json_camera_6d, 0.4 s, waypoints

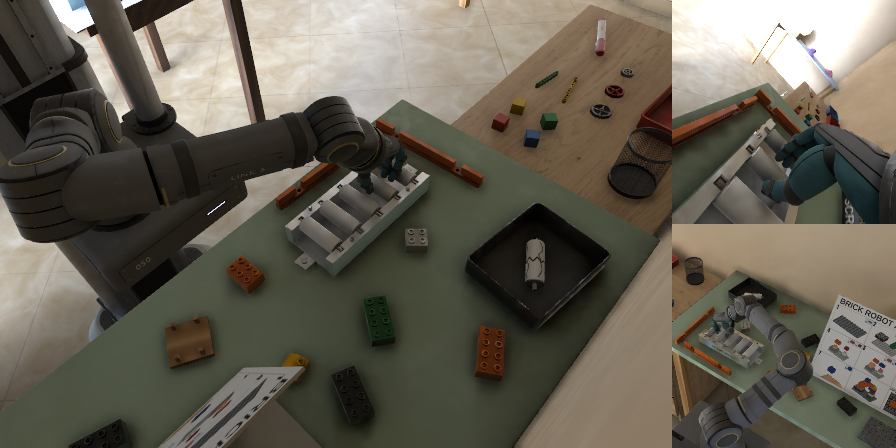R 68 -69 817, 5 60 80, 69 -60 41, 28, tips 14 18 105, 17 57 105, 4 59 105. Base. Camera 658, -5 -60 -80
{"arm": {"position": [0.068, -0.069, 0.817], "rotation": [-0.721, -0.534, 0.442, 0.691, -0.597, 0.407], "gripper": 0.028, "thumb": [0.014, 0.018, 0.105], "index": [0.017, 0.057, 0.105], "middle": [0.004, 0.059, 0.105]}, "base": [0.000, 0.000, 0.000]}

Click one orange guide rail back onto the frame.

{"arm": {"position": [0.104, -0.131, 0.813], "rotation": [-0.728, -0.528, 0.438, 0.684, -0.601, 0.414], "gripper": 0.028, "thumb": [0.013, 0.018, 0.105], "index": [0.018, 0.059, 0.105], "middle": [0.004, 0.059, 0.106]}, "base": [0.000, 0.000, 0.000]}
